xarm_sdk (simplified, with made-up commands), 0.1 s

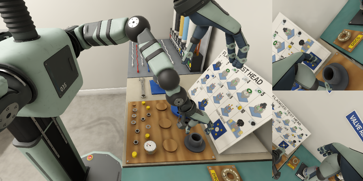R 539 -97 427, 0 0 -100, 100 0 0, 81, tips 13 -10 103, 18 89 104, 3 90 105, -11 90 102. L 595 -5 78, 0 0 -100, -99 -11 0, 64, tips 13 -1 105, 19 -77 105, 5 -77 105, -8 -34 56. Base. Camera 425 -406 573, -12 80 -59, 99 11 -6
right.set_servo_cartesian([538.7, -97.2, 427.5, -179.9, 0.0, 90.0])
right.set_gripper_position(850)
right.move_thumb(12.5, -10.3, 103.3)
right.move_index(17.8, 89.0, 104.3)
right.move_middle(3.3, 89.6, 105.3)
right.move_ring(-10.6, 89.9, 102.2)
left.set_servo_cartesian([594.8, -4.8, 78.4, -179.9, -0.2, -83.4])
left.set_gripper_position(672)
left.move_thumb(12.8, -1.1, 104.8)
left.move_index(19.5, -77.5, 105.5)
left.move_middle(5.4, -77.3, 105.3)
left.move_ring(-8.3, -33.9, 55.7)
base.move(0.0, 0.0, 0.0)

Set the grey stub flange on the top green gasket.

right.set_servo_cartesian([538.9, -97.1, 427.4, -179.9, 0.0, 90.0])
left.set_servo_cartesian([596.4, -6.3, 57.5, -179.9, -0.2, -83.4])
left.set_gripper_position(677)
left.move_thumb(12.9, -1.0, 104.9)
left.move_index(19.5, -76.9, 105.5)
left.move_middle(5.3, -77.8, 105.3)
left.move_ring(-8.3, -33.9, 55.8)
